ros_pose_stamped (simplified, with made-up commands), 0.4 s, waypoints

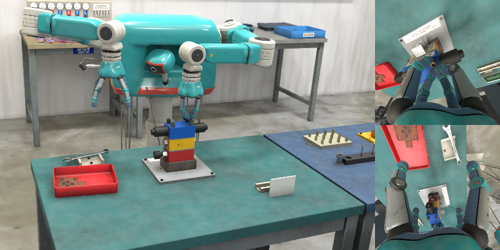R 458 -232 245, 0 0 -100, -67 74 0, 126, tips 0 -73 123, 73 0 123, 0 73 123, -73 0 123. L 468 26 184, 0 2 -100, -53 85 1, 0, tips 0 4 122, 20 0 128, 0 -5 122, 2 0 120. Base. Camera 1977 -307 707, -92 20 -34, 19 98 5
right_pose: {position: {x: 0.4581, y: -0.2319, z: 0.2450}, orientation: {x: 0.360, y: -0.933, z: 0.000, w: 0.003}}
right_gripper: {position: 0.1261}
right_thumb: {thumb_x: 0.0000, thumb_y: -0.0727, thumb_z: 0.1231}
right_index: {index_x: 0.0729, index_y: 0.0000, index_z: 0.1229}
right_middle: {middle_x: 0.0000, middle_y: 0.0728, middle_z: 0.1230}
right_ring: {ring_x: -0.0727, ring_y: 0.0000, ring_z: 0.1229}
left_pose: {position: {x: 0.4678, y: 0.0258, z: 0.1836}, orientation: {x: -0.275, y: 0.961, z: 0.007, w: 0.003}}
left_gripper: {position: 0.0000}
left_thumb: {thumb_x: 0.0000, thumb_y: 0.0043, thumb_z: 0.1223}
left_index: {index_x: 0.0199, index_y: 0.0000, index_z: 0.1285}
left_middle: {middle_x: 0.0000, middle_y: -0.0049, middle_z: 0.1222}
left_ring: {ring_x: 0.0024, ring_y: 0.0000, ring_z: 0.1198}
base: {forward: 0.0000, left: 0.0000, turn_left: 0.000}

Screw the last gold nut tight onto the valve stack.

right_pose: {position: {x: 0.4582, y: -0.2323, z: 0.2449}, orientation: {x: 0.360, y: -0.933, z: 0.000, w: 0.002}}
right_thumb: {thumb_x: 0.0000, thumb_y: -0.0718, thumb_z: 0.1227}
right_index: {index_x: 0.0725, index_y: 0.0000, index_z: 0.1228}
right_middle: {middle_x: 0.0000, middle_y: 0.0724, middle_z: 0.1228}
right_ring: {ring_x: -0.0726, ring_y: 0.0000, ring_z: 0.1230}
left_pose: {position: {x: 0.4645, y: 0.0246, z: 0.1804}, orientation: {x: -0.273, y: 0.962, z: 0.007, w: 0.001}}
left_thumb: {thumb_x: 0.0000, thumb_y: -0.0268, thumb_z: 0.0931}
left_index: {index_x: -0.0369, index_y: 0.0000, index_z: 0.0690}
left_middle: {middle_x: 0.0000, middle_y: 0.0353, middle_z: 0.0761}
left_ring: {ring_x: 0.0351, ring_y: 0.0000, ring_z: 0.0779}
base: {forward: 0.0002, left: -0.0001, turn_left: 0.001}
